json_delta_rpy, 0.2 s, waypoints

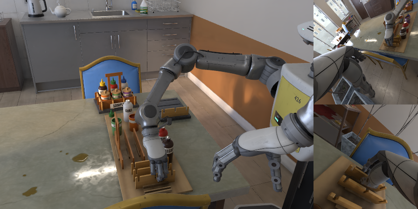R 610 65 60, -2 7 -100, -19 98 7, 14, tips 16 35 134, 26 66 135, 7 66 135, -11 44 71. L 453 400 350, 0 0 -100, -91 42 0, 104, tips 9 10 133, 25 -112 135, 7 -113 135, -11 -113 131. Base. Camera 694 829 763, -8 -88 -47, -100 8 1

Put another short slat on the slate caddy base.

{"right": {"position": {"x": 0.0, "y": 0.0, "z": -1.7}, "thumb": {"thumb_x": 0.3, "thumb_y": 0.0, "thumb_z": 0.0}, "middle": {"middle_x": 0.0, "middle_y": -0.1, "middle_z": 0.0}, "ring": {"ring_x": 0.0, "ring_y": 0.2, "ring_z": -0.3}}, "left": {"position": {"x": 0.1, "y": 0.1, "z": -0.2}}, "base": {"forward": 0.0, "left": -0.1, "turn_left": 0.0}}
